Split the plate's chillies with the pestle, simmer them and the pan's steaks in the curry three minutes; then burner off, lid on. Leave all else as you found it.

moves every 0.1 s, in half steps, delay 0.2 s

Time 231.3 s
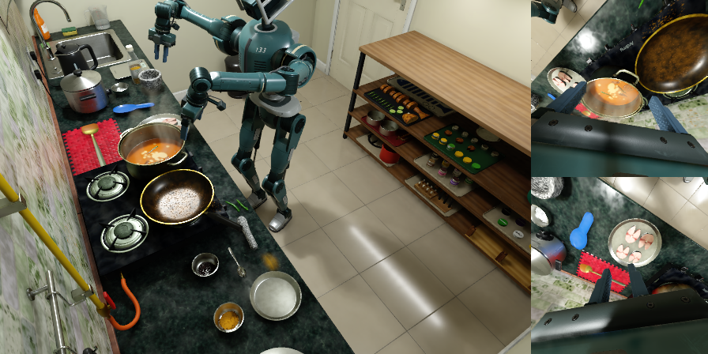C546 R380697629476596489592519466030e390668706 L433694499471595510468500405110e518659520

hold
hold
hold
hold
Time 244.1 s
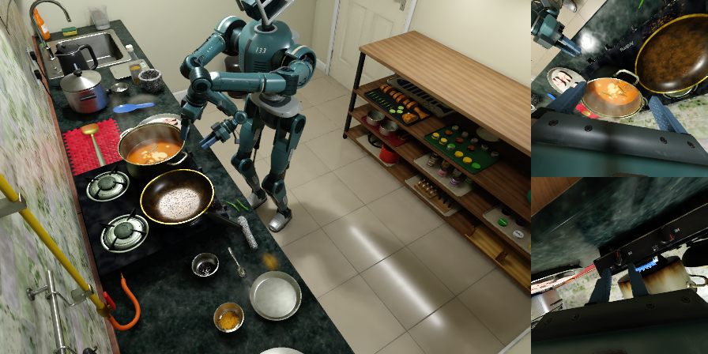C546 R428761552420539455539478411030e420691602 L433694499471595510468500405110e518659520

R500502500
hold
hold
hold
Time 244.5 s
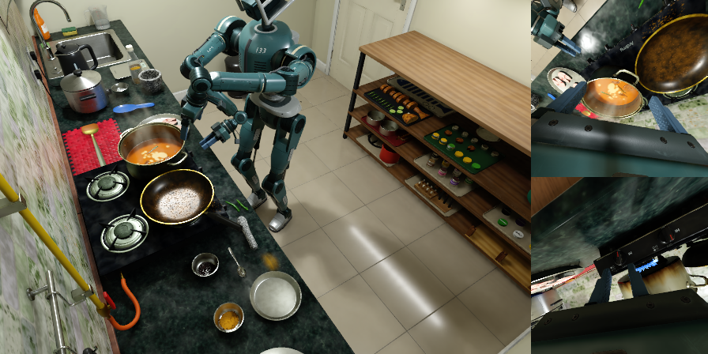C546 R428761552420539455539478411030e420691602 L433694499471595510468500405110e518659520

hold
hold
hold
hold
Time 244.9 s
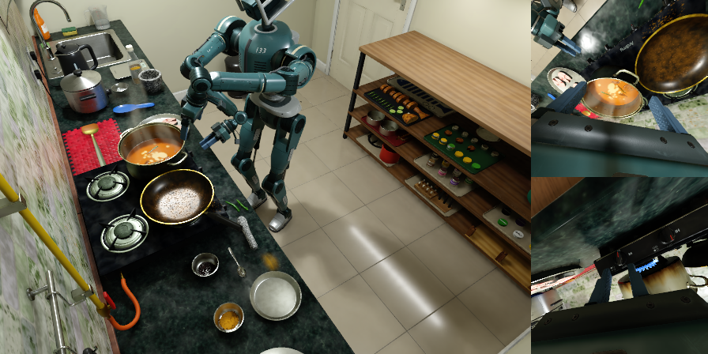C546 R428761552420539455539478411030e420691602 L433694499471595510468500405110e518659520

hold
hold
hold
hold
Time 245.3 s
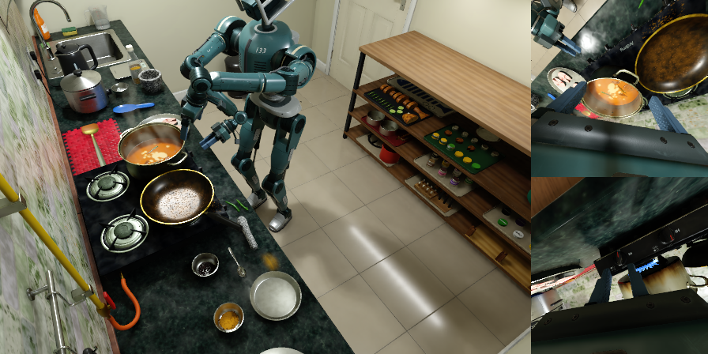C546 R428761552420539455539478411030e420691602 L433694499471595510468500405110e518659520

hold
hold
hold
hold
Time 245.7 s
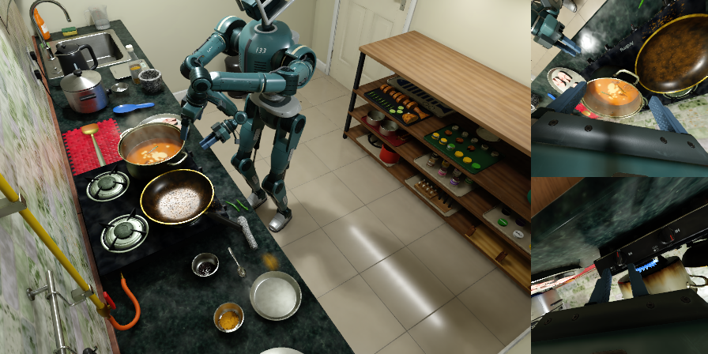C546 R428761552420539455539478411030e420691602 L433694499471595510468500405110e518659520

hold
hold
hold
hold
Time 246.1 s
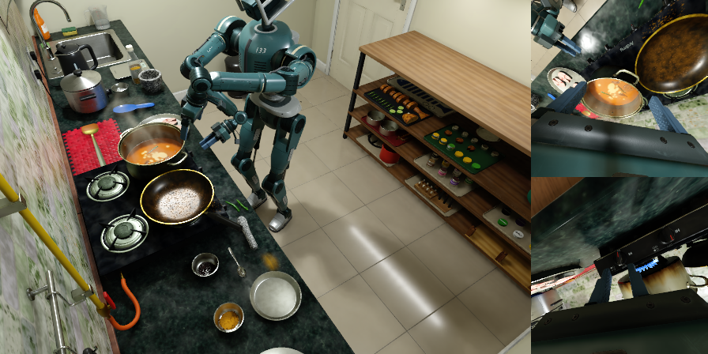C546 R428761552420539455539478411030e420691602 L433694499471595510468500405110e518659520

hold
hold
hold
hold
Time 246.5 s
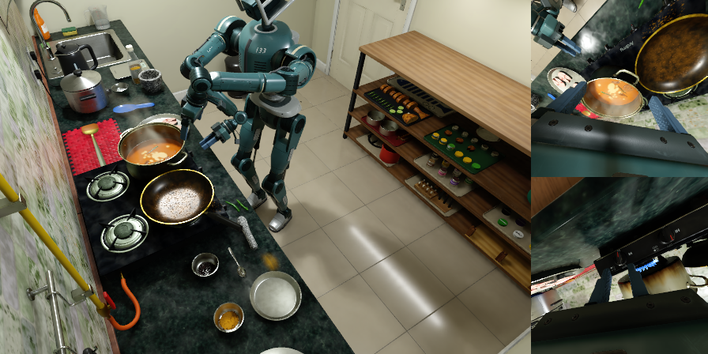C546 R428761552420539455539478411030e420691602 L433694499471595510468500405110e518659520

hold
hold
hold
hold
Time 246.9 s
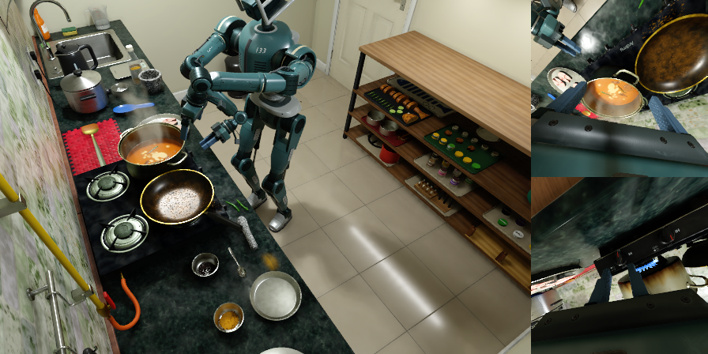C546 R428761552420539455539478411030e420691602 L433694499471595510468500405110e518659520

hold
hold
hold
hold
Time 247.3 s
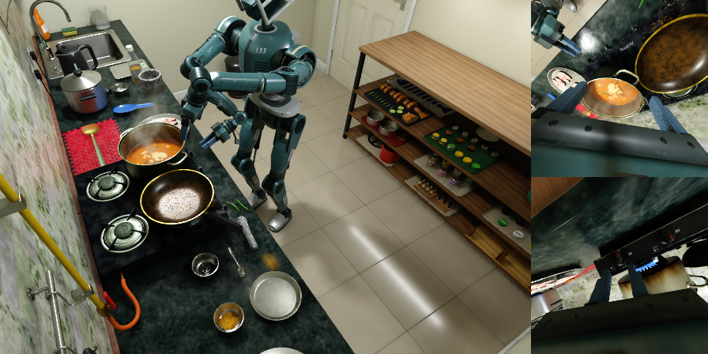C546 R428761552420539455539478411030e420691602 L433694499471595510468500405110e518659520

hold
hold
hold
hold
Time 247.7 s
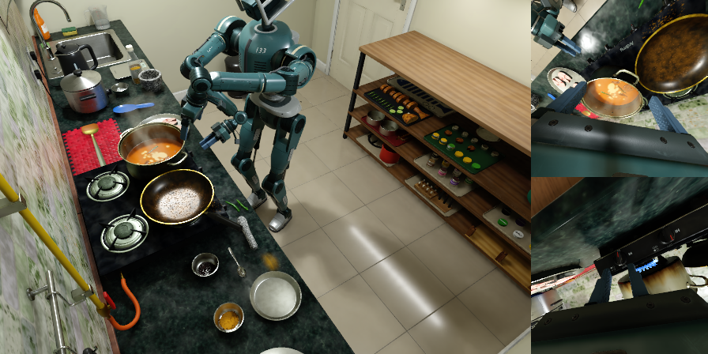C546 R428761552420539455539478411030e420691602 L433694499471595510468500405110e518659520

hold
hold
hold
hold
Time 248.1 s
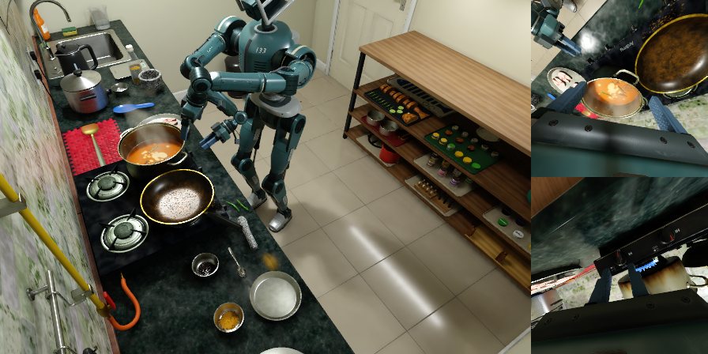C546 R428761552420539455539478411030e420691602 L433694499471595510468500405110e518659520

hold
hold
hold
hold
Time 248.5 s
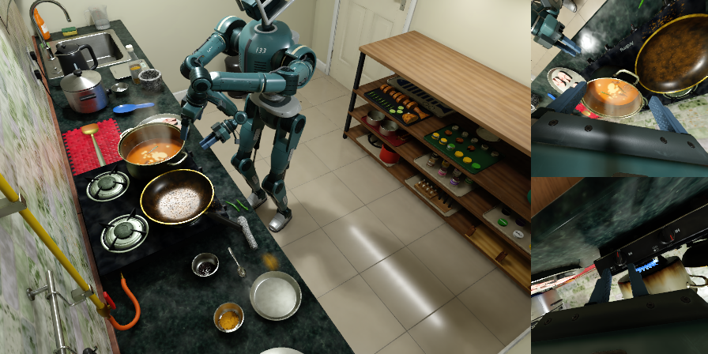C546 R428761552420539455539478411030e420691602 L433694499471595510468500405110e518659520

hold
hold
hold
hold
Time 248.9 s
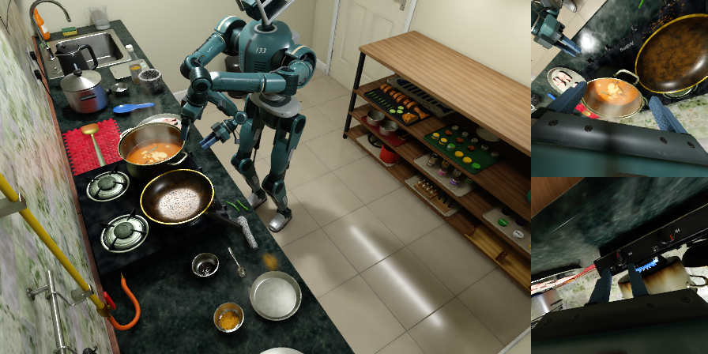C546 R428761552420539455539478411030e420691602 L433694499471595510468500405110e518659520

hold
hold
hold
hold
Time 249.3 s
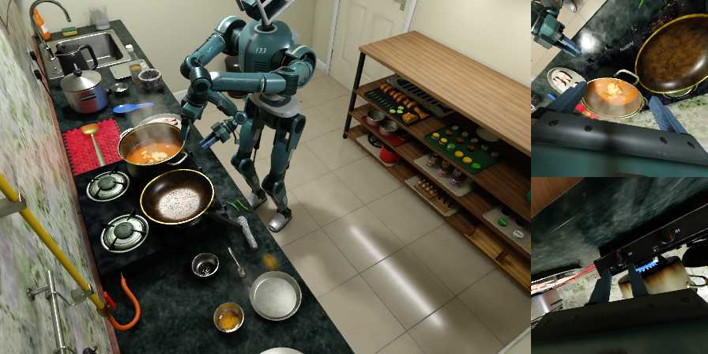C546 R428761552420539455539478411030e420691602 L433694499471595510468500405110e518659520

hold
hold
hold
hold
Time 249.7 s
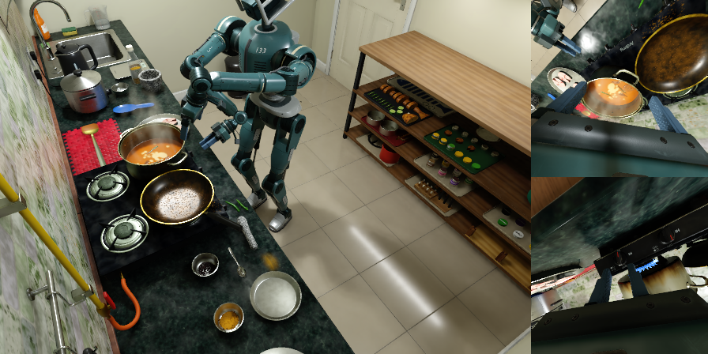C546 R428761552420539455539478411030e420691602 L433694499471595510468500405110e518659520

hold
hold
hold
hold
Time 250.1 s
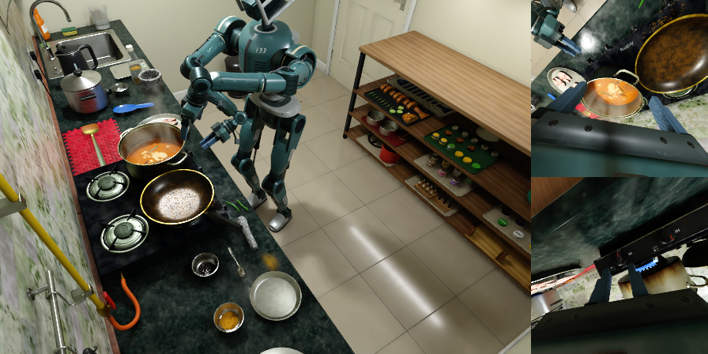C546 R428761552420539455539478411030e420691602 L433694499471595510468500405110e518659520

hold
hold
hold
hold
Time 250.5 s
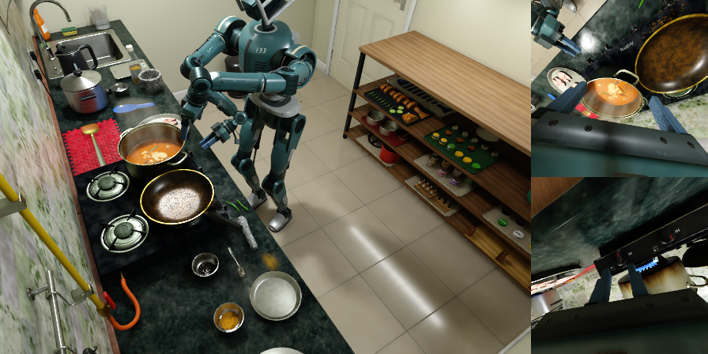C546 R428761552420539455539478411030e420691602 L433694499471595510468500405110e518659520

hold
hold
hold
hold
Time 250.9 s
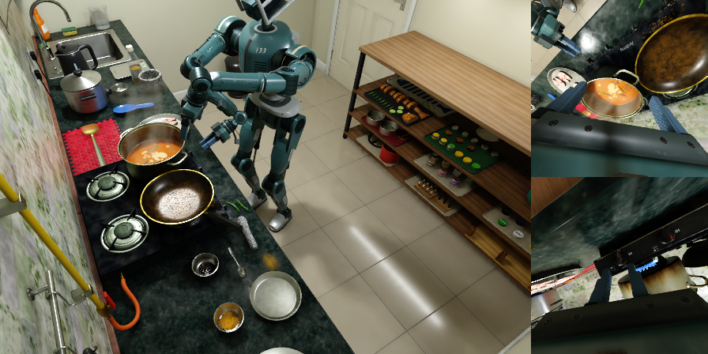C546 R428761552420539455539478411030e420691602 L433694499471595510468500405110e518659520

hold
hold
hold
hold
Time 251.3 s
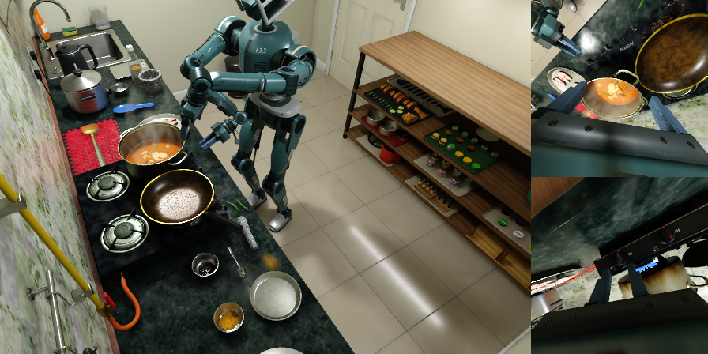C546 R428761552420539455539478411030e420691602 L433694499471595510468500405110e518659520

hold
hold
hold
hold
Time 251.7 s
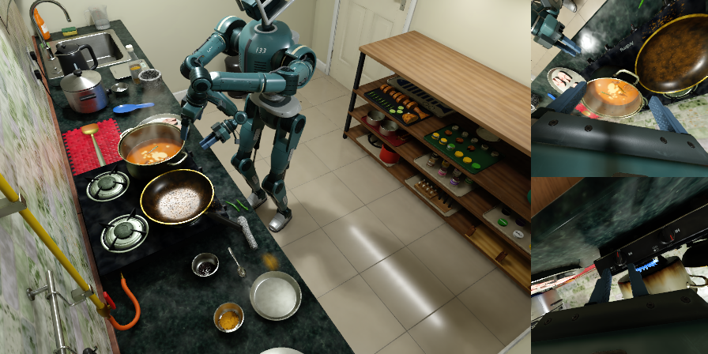C546 R428761552420539455539478411030e420691602 L433694499471595510468500405110e518659520

hold
hold
hold
hold
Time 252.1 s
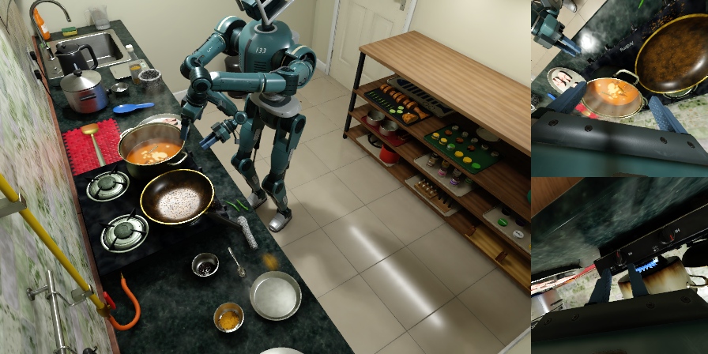C546 R428761552420539455539478411030e420691602 L433694499471595510468500405110e518659520

hold
hold
hold
hold
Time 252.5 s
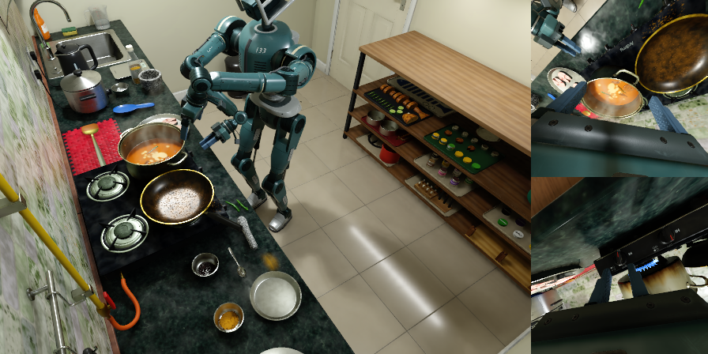C546 R428761552420539455539478411030e420691602 L433694499471595510468500405110e518659520

hold
hold
hold
hold
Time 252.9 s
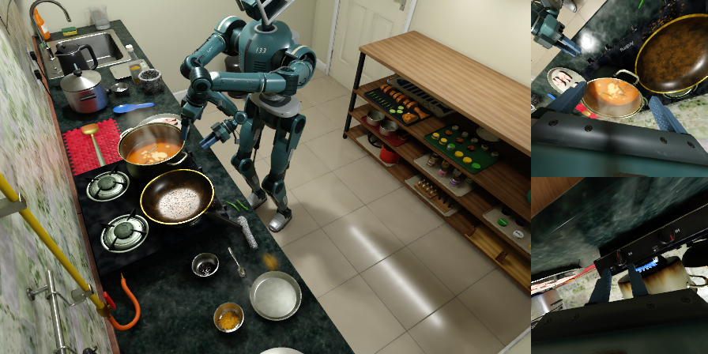C546 R428761552420539455539478411030e420691602 L433694499471595510468500405110e518659520

hold
hold
hold
hold
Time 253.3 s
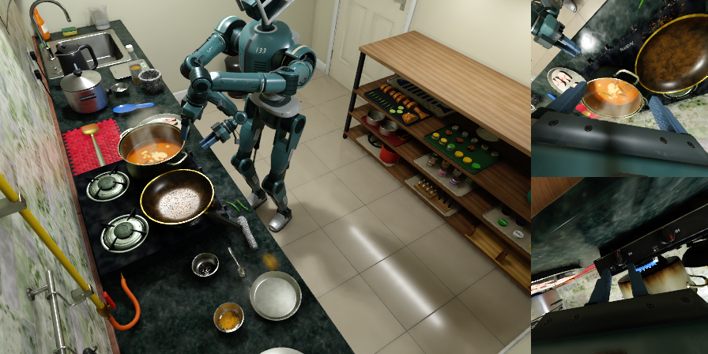C546 R428761552420539455539478411030e420691602 L433694499471595510468500405110e518659520

hold
hold
hold
hold
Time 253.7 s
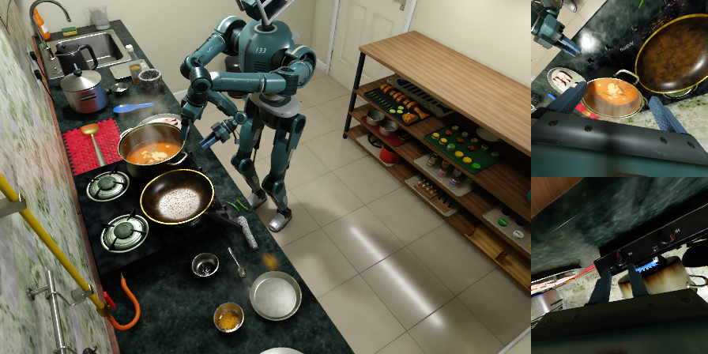C546 R428761552420539455539478411030e420691602 L433694499471595510468500405110e518659520

hold
hold
hold
hold
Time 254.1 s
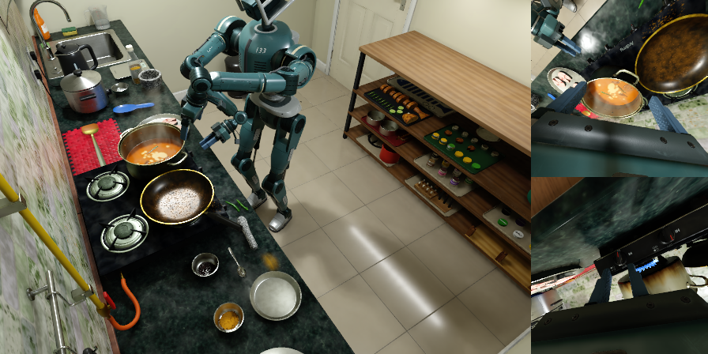C546 R428761552420539455539478411030e420691602 L433694499471595510468500405110e518659520

hold
hold
hold
hold
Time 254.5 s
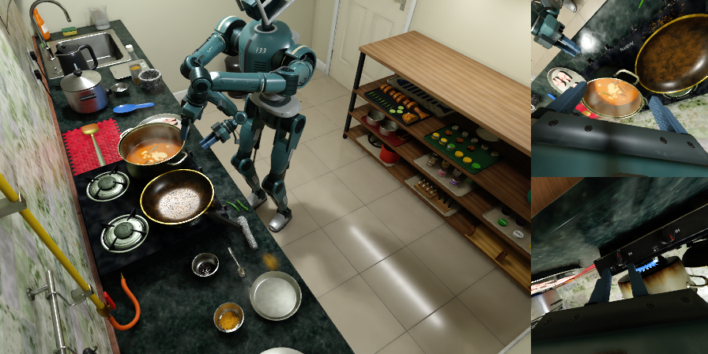C546 R428761552420539455539478411030e420691602 L433694499471595510468500405110e518659520

hold
hold
hold
hold
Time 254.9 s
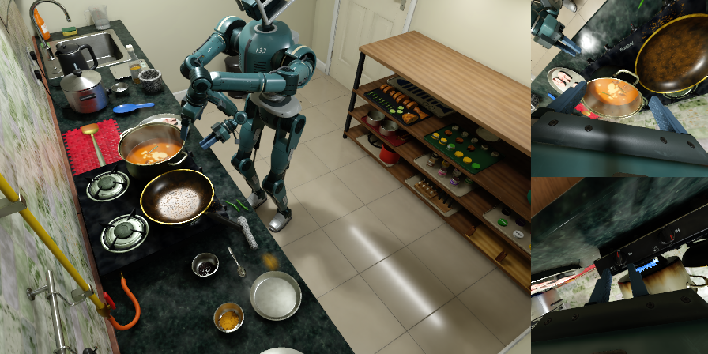C546 R428761552420539455539478411030e420691602 L433694499471595510468500405110e518659520

hold
hold
hold
hold
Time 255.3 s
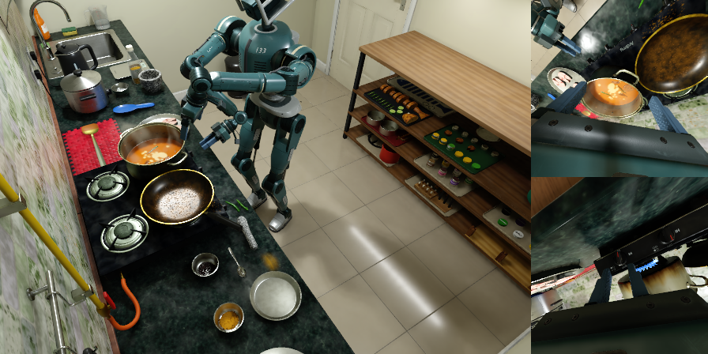C546 R428761552420539455539478411030e420691602 L433694499471595510468500405110e518659520

hold
hold
hold
hold
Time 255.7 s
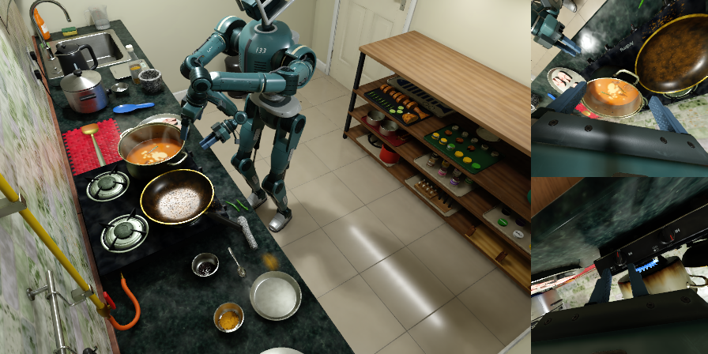C546 R428761552420539455539478411030e420691602 L433694499471595510468500405110e518659520

hold
hold
hold
hold
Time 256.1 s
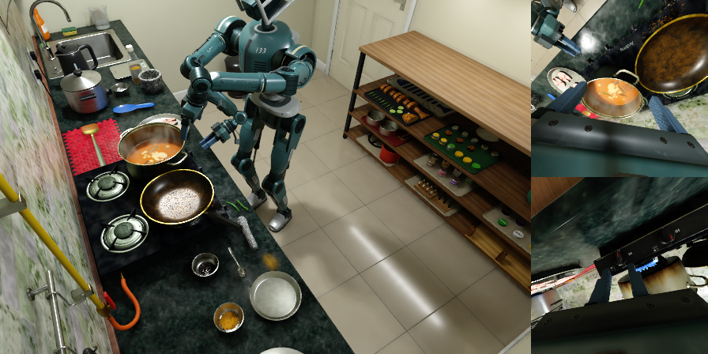C546 R428761552420539455539478411030e420691602 L433694499471595510468500405110e518659520

hold
hold
hold
hold
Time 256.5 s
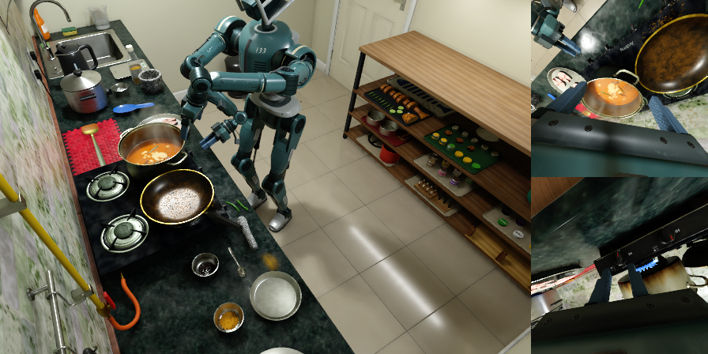C546 R428761552420539455539478411030e420691602 L433694499471595510468500405110e518659520

hold
hold
hold
hold
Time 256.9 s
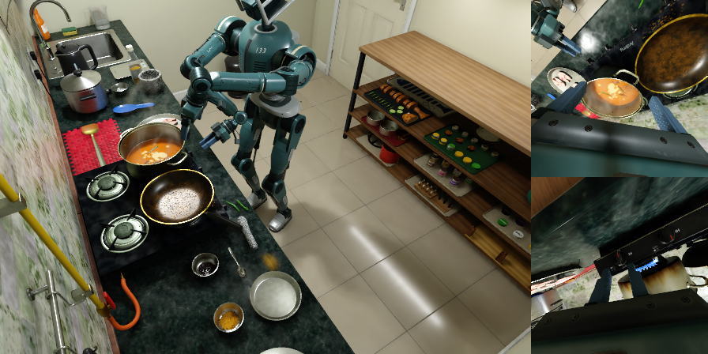C546 R428761552420539455539478411030e420691602 L433694499471595510468500405110e518659520

hold
hold
hold
hold
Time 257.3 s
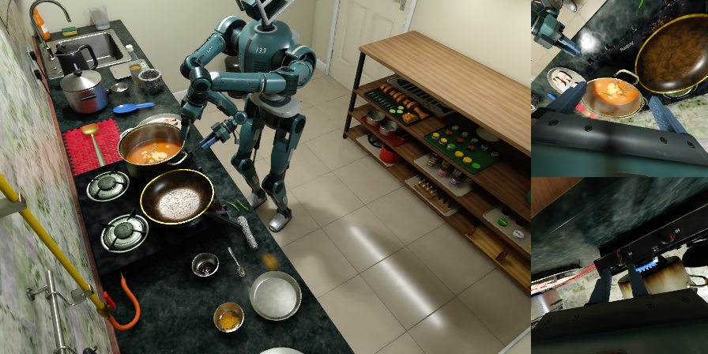C546 R428761552420539455539478411030e420691602 L433694499471595510468500405110e518659520

hold
hold
hold
hold
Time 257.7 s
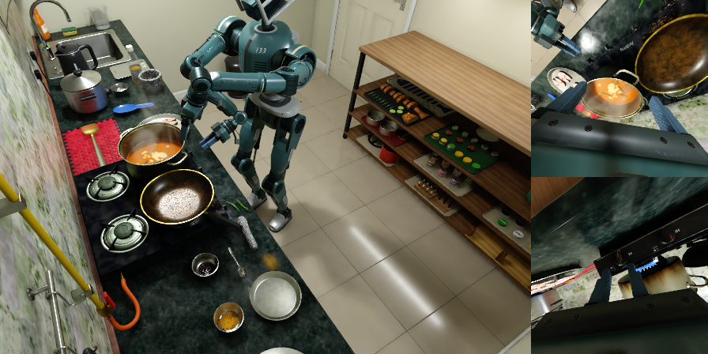C546 R428761552420539455539478411030e420691602 L433694499471595510468500405110e518659520

hold
hold
hold
hold
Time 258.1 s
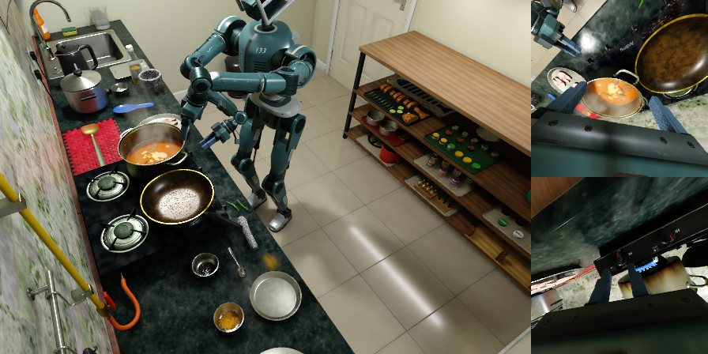C546 R428761552420539455539478411030e420691602 L433694499471595510468500405110e518659520

hold
hold
hold
hold
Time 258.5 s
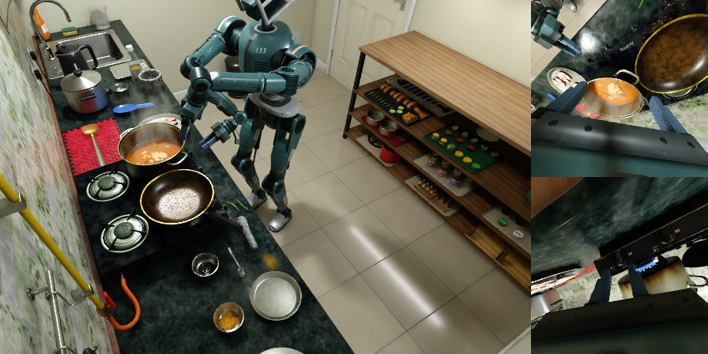C546 R428761552420539455539478411030e420691602 L433694499471595510468500405110e518659520

hold
hold
hold
hold
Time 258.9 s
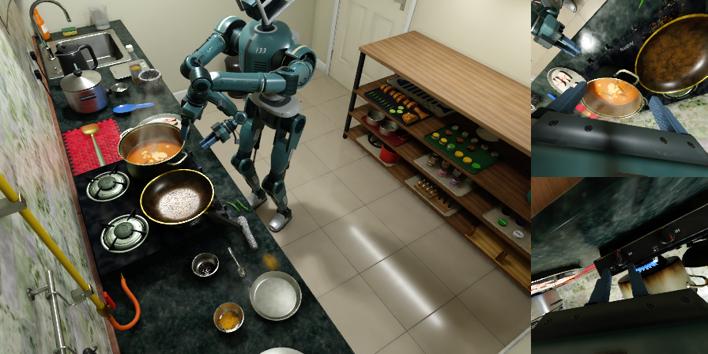C546 R428761552420539455539478411030e420691602 L433694499471595510468500405110e518659520

hold
hold
hold
hold
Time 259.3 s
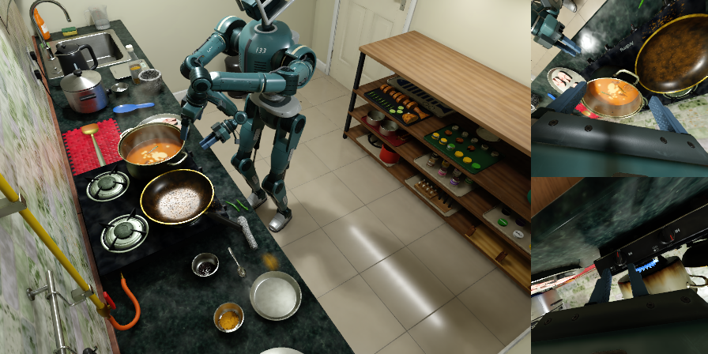C546 R428761552420539455539478411030e420691602 L433694499471595510468500405110e518659520

hold
hold
hold
hold
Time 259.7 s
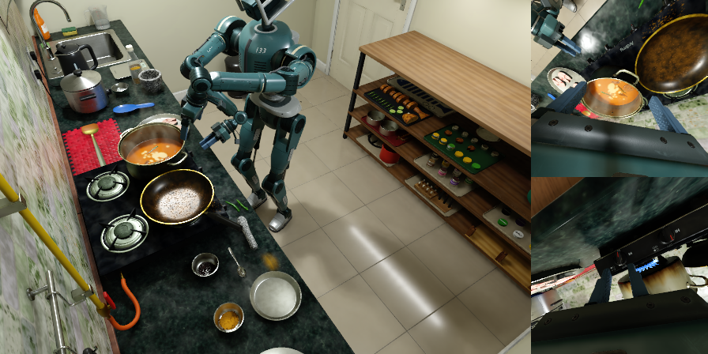C546 R428761552420539455539478411030e420691602 L433694499471595510468500405110e518659520

hold
hold
hold
hold
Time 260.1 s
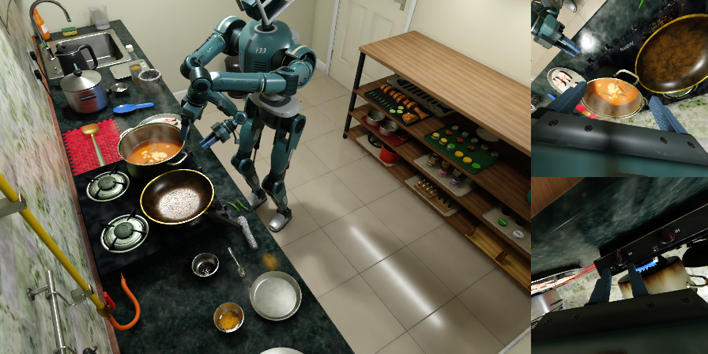C546 R428761552420539455539478411030e420691602 L433694499471595510468500405110e518659520

hold
hold
hold
hold
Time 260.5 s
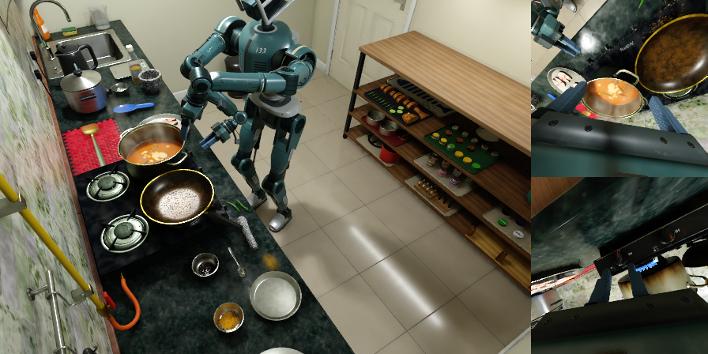C546 R428761552420539455539478411030e420691602 L433694499471595510468500405110e518659520

hold
hold
hold
hold
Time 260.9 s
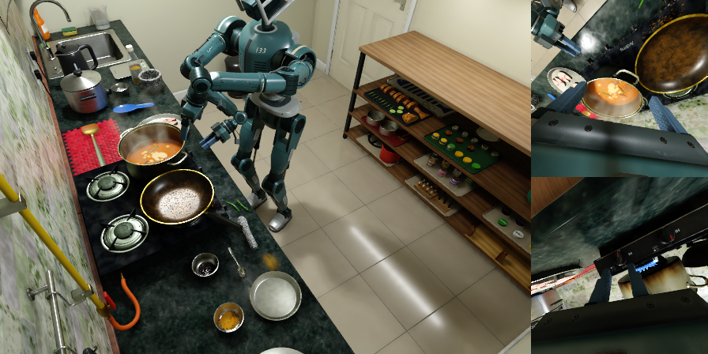C546 R428761552420539455539478411030e420691602 L433694499471595510468500405110e518659520

hold
hold
hold
hold
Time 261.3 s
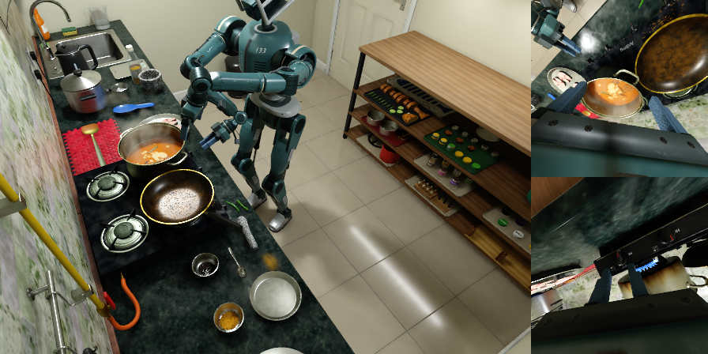C546 R428761552420539455539478411030e420691602 L433694499471595510468500405110e518659520

hold
hold
hold
hold
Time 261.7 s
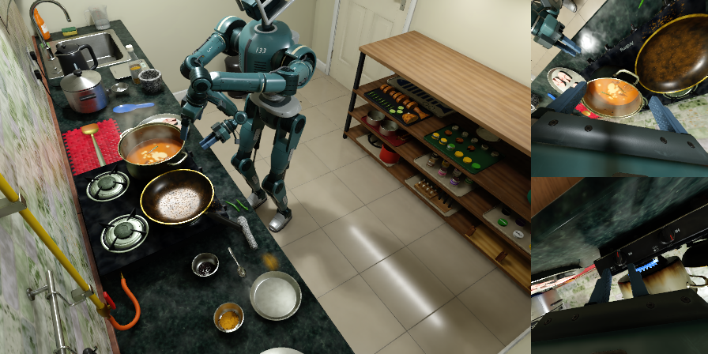C546 R428761552420539455539478411030e420691602 L433694499471595510468500405110e518659520

hold
hold
hold
hold
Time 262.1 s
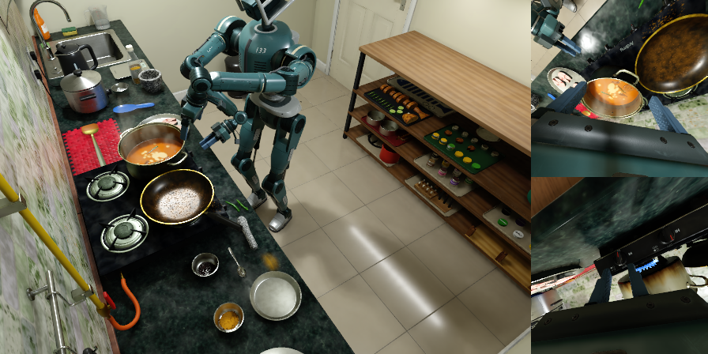C546 R428761552420539455539478411030e420691602 L433694499471595510468500405110e518659520

hold
hold
hold
hold
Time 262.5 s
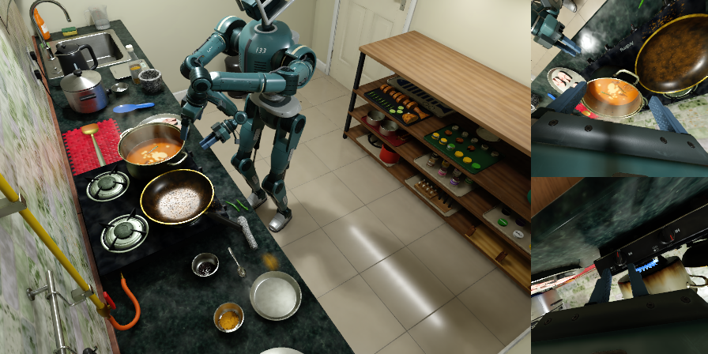C546 R428761552420539455539478411030e420691602 L433694499471595510468500405110e518659520

hold
hold
hold
hold
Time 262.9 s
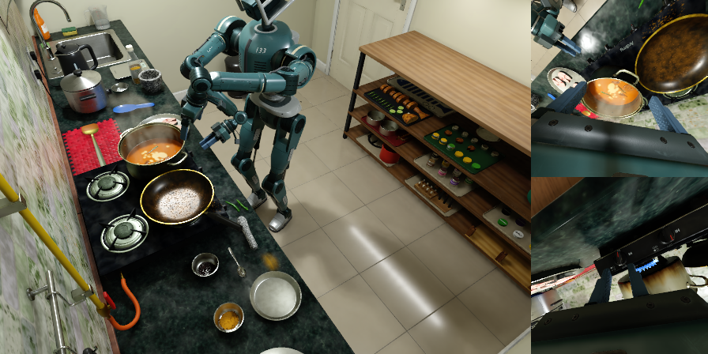C546 R428761552420539455539478411030e420691602 L433694499471595510468500405110e518659520

hold
hold
hold
hold
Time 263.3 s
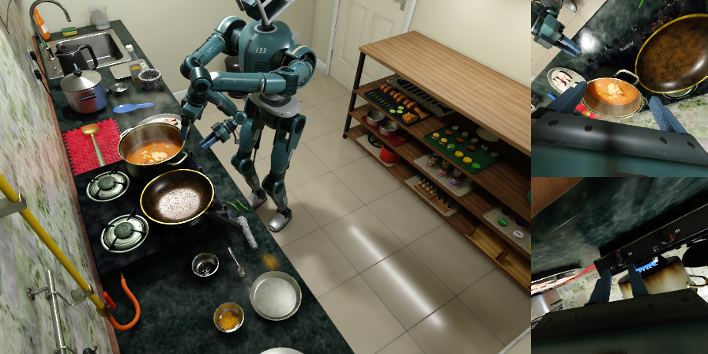C546 R428761552420539455539478411030e420691602 L433694499471595510468500405110e518659520

hold
hold
hold
hold
